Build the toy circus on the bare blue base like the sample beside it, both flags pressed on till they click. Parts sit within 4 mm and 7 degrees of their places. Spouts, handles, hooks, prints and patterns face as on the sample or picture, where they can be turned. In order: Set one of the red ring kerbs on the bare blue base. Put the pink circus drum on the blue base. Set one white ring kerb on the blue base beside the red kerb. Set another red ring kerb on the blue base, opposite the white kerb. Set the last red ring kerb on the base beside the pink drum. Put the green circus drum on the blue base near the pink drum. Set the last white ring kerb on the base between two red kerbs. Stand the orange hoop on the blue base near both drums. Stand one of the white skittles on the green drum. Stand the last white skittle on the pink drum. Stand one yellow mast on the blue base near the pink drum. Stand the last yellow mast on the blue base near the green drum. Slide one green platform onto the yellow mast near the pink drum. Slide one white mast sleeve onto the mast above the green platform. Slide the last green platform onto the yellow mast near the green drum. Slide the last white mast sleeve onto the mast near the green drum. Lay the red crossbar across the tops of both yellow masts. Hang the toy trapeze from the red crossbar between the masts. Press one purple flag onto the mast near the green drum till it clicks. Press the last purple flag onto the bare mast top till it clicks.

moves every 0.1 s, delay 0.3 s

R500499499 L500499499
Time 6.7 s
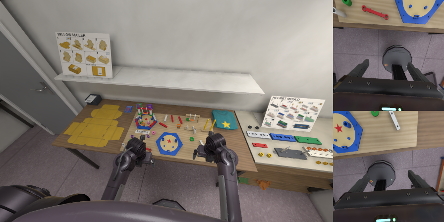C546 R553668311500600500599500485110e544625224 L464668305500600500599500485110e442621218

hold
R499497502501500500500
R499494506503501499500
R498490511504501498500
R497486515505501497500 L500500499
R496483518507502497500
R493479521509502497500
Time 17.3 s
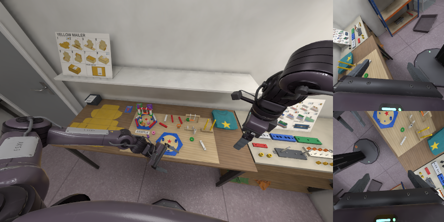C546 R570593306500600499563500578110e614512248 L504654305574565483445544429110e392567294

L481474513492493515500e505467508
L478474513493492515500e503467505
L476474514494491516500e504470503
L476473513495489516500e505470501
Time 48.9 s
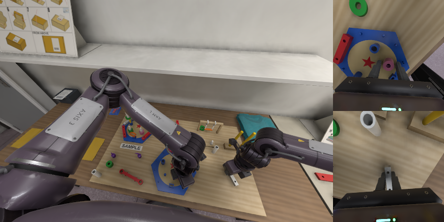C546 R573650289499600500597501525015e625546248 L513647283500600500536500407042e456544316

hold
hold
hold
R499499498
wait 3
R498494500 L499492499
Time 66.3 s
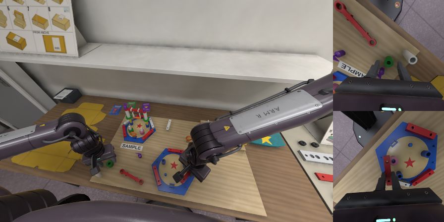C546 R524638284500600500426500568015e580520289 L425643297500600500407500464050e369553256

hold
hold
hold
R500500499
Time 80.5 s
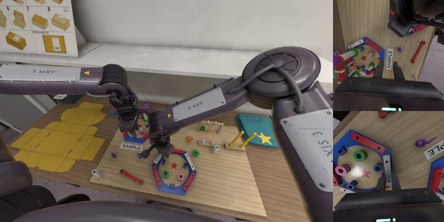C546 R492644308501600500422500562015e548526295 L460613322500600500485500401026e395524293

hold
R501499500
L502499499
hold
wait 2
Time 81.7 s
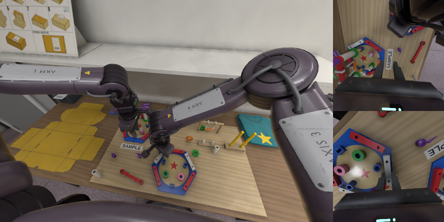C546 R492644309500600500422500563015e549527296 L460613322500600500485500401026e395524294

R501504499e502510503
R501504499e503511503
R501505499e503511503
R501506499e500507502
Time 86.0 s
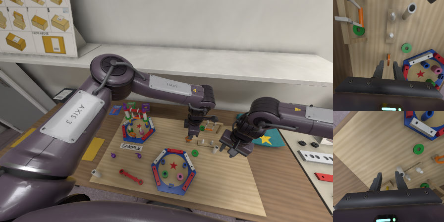C546 R569631306500600500422500563037e617532259 L529633330500600500485500401026e463534312

hold
hold
L499505498
L499513499
L499522499
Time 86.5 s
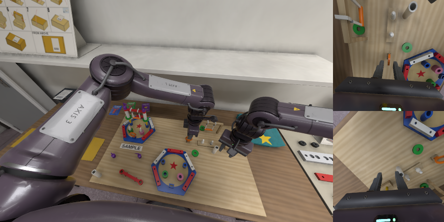C546 R568631306500600500422500563037e617532259 L529633331500600500485500401026e462534312

L499527499500500500474
L499522499
L499513499
L498505499
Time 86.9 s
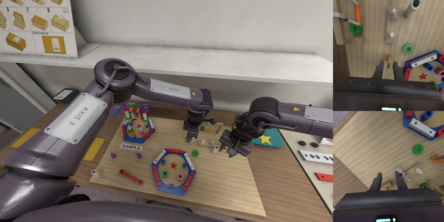C546 R568631306500600500422500563037e617532259 L529641331500600500485500401026e464540313

L498501499
hold
hold
L498493499
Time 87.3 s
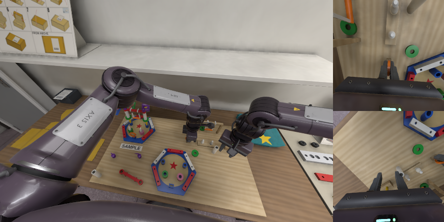C546 R568631306500600500422500563037e617532259 L529646331500600500485500401006e465542313

L498486498
L496482493
L492483484
L485487471
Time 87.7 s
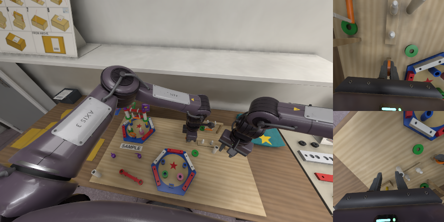C546 R568631306500600500422500563037e617532259 L529642330500600500485500401006e464541313

L480490459e480491503
L477494453499500500500e479493503
L476496451e481498503
L476498450e486500502
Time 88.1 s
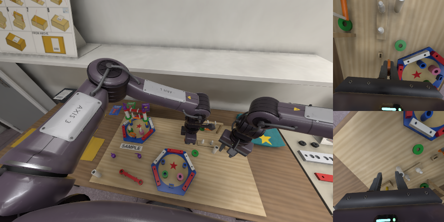C546 R568631306500600500422500563037e617532259 L523637318500600501485501401006e456536314

L476498450e490500501
L476498451e493501501
L477499453e497504501
L479502457e501504501
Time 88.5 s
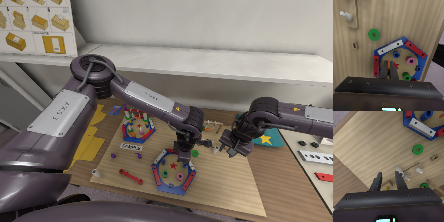C546 R568631306500600500422500563037e617532259 L513636297500600500485500401006e449535315

L481504463
L487505475
L493507486
L496505494
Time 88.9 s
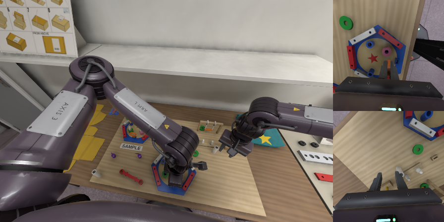C546 R568631306500600500422500563037e617532259 L504637278500600500485500401006e450537316

L498501498
hold
hold
L500501499
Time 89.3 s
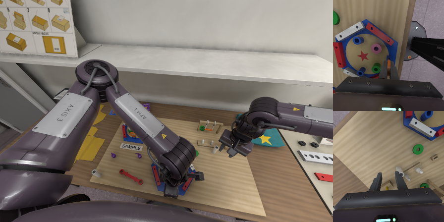C546 R568631306500600500422500563037e617532259 L502639274500600499485499401006e451539316

L500503499501500500500
L500504499
L500505499501500500500
L499505499
L499505499
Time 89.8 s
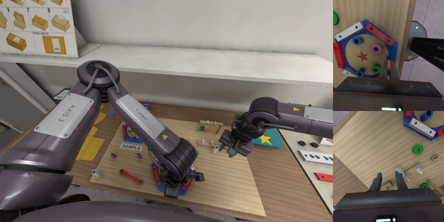C546 R568631306500600500422500563037e617532259 L503640274500600500485500401006e452540316

L499505500
L499505500
L499506499
L499506499
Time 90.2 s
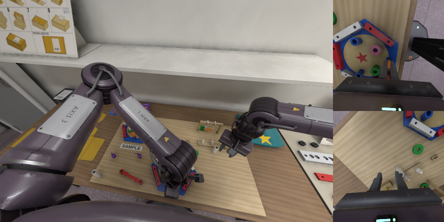C546 R568631306500600500422500563037e617532260 L503643274500600501485501401006e453541316

L499504500
L499502500
L499501500
hold
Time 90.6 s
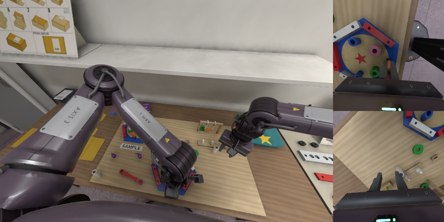C546 R568631306500600500422500563037e617532260 L503644274500600501485501401006e453542316

hold
L499500499
hold
hold
hold
L499500499500500500512
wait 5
R497500502 L499496500
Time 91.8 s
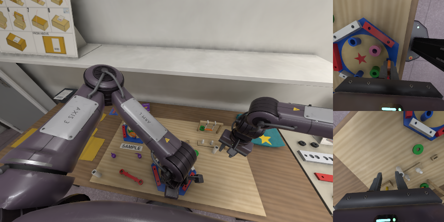C546 R568631306500600500422500563037e617532259 L503644274500600501485501401008e453542316

R491500508 L499489500
R483501517 L499479499
R473502528 L498467500
R466503536 L495463505500500500540e485468495
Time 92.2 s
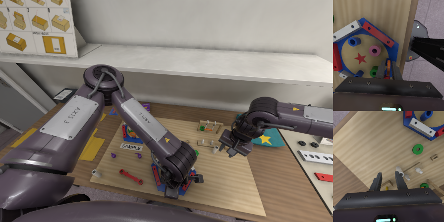C546 R567631307500600500422500563037e616532262 L503643274499600501485501401018e452541316

R465505536 L488470515
R472507530 L480480525
R482509518 L473491534
R491508508 L469499541
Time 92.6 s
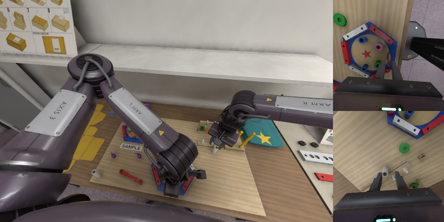C546 R555633320500600500422500563037e603532278 L501629276500600501485501401018e445530314

R498504502 L468504543
L469506543500500500500e457501488
L469506543
R500499498 L469506542
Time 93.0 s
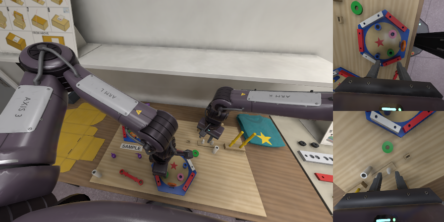C546 R549636327500600500422500563037e598534283 L488627295500600500485500401058e423529311

L470506539
L475505533500500500500
L484503523
L491502512
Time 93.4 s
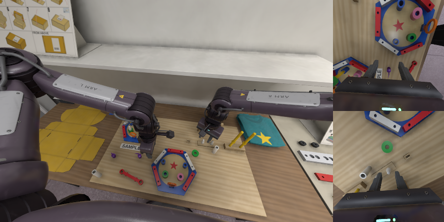C546 R549636327500600500422500563037e599534282 L476629312500600500485500401058e407530305

L497500504
hold
hold
hold
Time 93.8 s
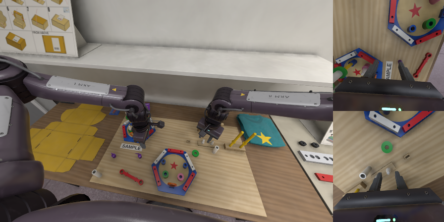C546 R549636327500600500422500563037e599534282 L469631321500600499485500401058e404532303

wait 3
L501500498
hold
hold
R500505499 L500499499
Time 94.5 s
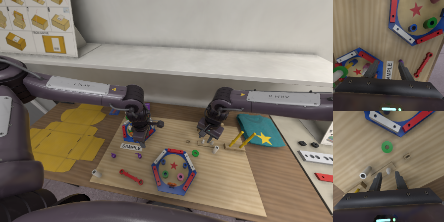C546 R549636327500600500422500563037e599534282 L469631321500600500485500401058e404531303

R500510499e495504505
R500517500e494505506
R500520500500500500463e494510507
R500517499
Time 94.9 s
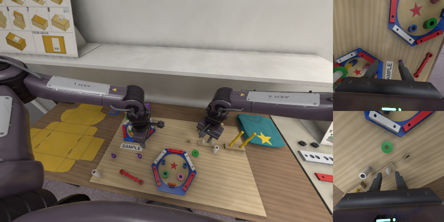C546 R549638327500600500422500563037e598535283 L470631320500600500485500401058e404531304

R500510499
R500505499
L500499499
hold
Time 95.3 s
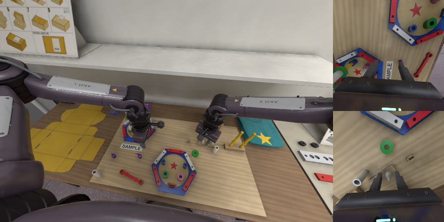C546 R549646327500600499422500563035e597539285 L470631320500600500485500401058e404532304

hold
R500492499
R499485499
R495482496
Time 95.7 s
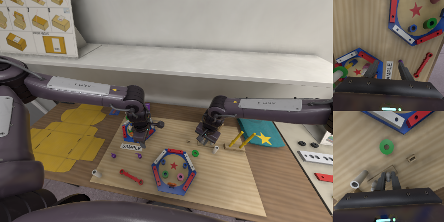C546 R549647327500600500422500563015e597539285 L470631321500600500485500401058e404532304

R490483491
R479486482
R469490474
R463493470
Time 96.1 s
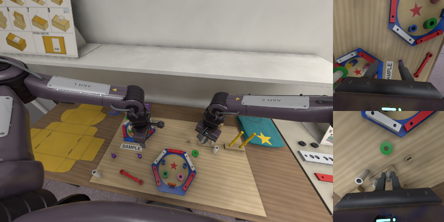C546 R547640326500600500422500563015e597535284 L470631321500600500485500401058e404532304

R461495468e482498511
R460496468
R459496467
R459496467
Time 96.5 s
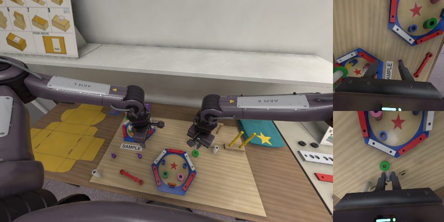C546 R532636313500600500422500563015e592534287 L470631321500600500485500401058e404532304

R460497467
R461497468
R463498470
R467501473e468503510
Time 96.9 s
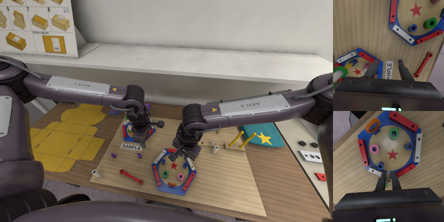C546 R513635299500600500422500563015e580535293 L470631321500600500485500401058e404531304

R472503476500499501500e471504507
R481505483e479505504
R490506491
hold
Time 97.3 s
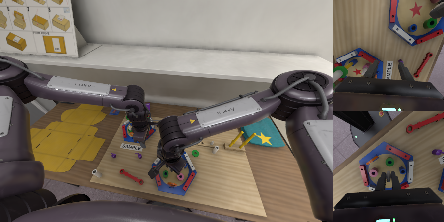C546 R499635287500600500422500562015e565537298 L470631321500600500485500401058e405532304

R500501499
R501500499
hold
hold
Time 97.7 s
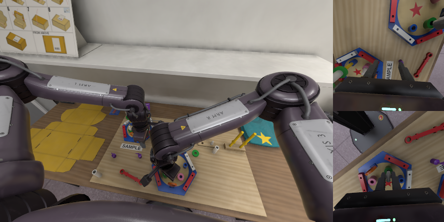C546 R496637285500600500421500562015e562538298 L470631321500600500485500401058e405532304

hold
R502499499
hold
hold
R501500499
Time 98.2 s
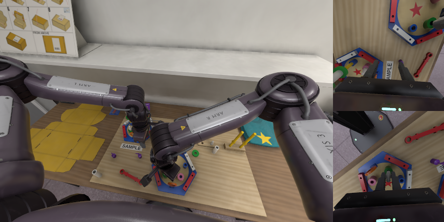C546 R496637285500600500421500562015e562538298 L470631321500600500485500401058e405532304

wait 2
R501500500
R501502501
R501503500
R501504499
R500504499
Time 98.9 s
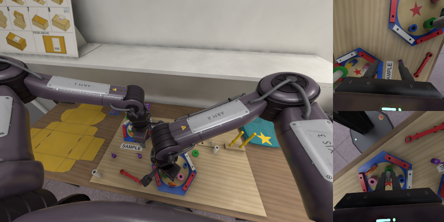C546 R496637285500600500421500562015e562539298 L470631321500600500485500401058e405532304

R500504499
R501504499
R501505499
R501505499
